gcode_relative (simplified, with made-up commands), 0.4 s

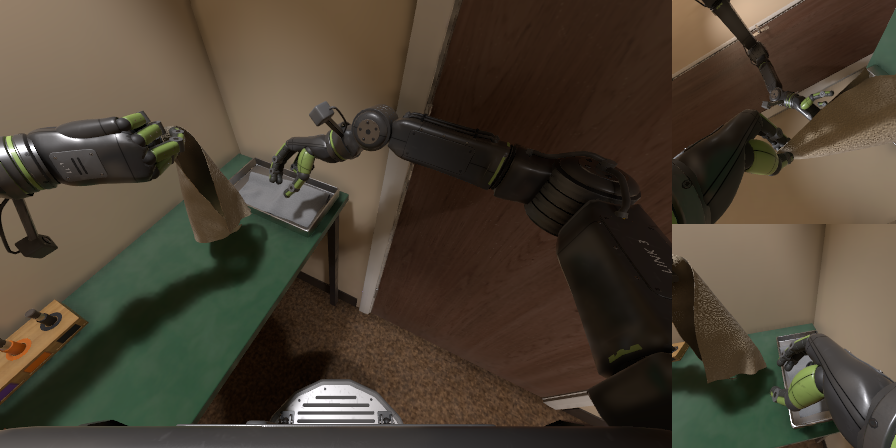R 505 112 165, -37 54 -76, 82 58 2, 32, tips 15 23 124, 23 70 125, 6 70 125, -10 40 66, -21 39 60. L 438 244 318, 95 -23 -23, 23 97 0, 0, tips 15 -41 124, 25 -50 126, 6 -51 125, -10 -43 56, -22 -42 51. Base. Head 0 52. Camera 97 2 553, 62 0 -79, 0 -100 0

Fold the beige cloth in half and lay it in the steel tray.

T1 G91 G1 X-6.4 Y-2.9 Z-3.1 A3.3 B1.9 C-3.5 S32.3
T2 G91 G1 X-7.9 Y-0.2 Z0.7 A2.9 B10.3 C1.0 S0.0
